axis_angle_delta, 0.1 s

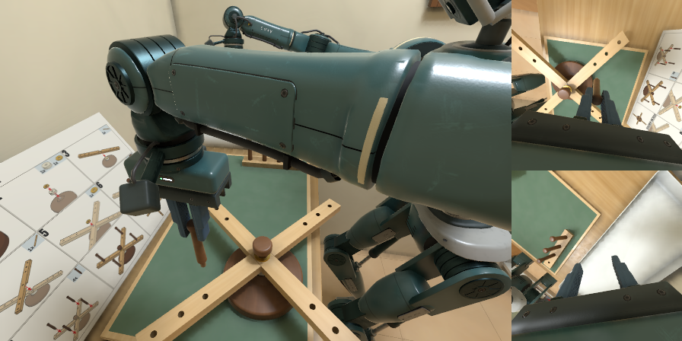R 581 -288 230, 0 21 -98, 79 -61 -13, 54. L 493 334 213, 0 -1 -100, 99 -11 0, 16. Base. Camera 363 548 474, 14 -81 -57, -99 -16 -2

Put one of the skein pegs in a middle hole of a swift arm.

right position: 0.0 0.0 0.0
left position: 1.4 4.7 0.3; rotation: 0.07 -0.06 1.00 7.5; gripper: 0.0
base: 0.0 0.0 0.0
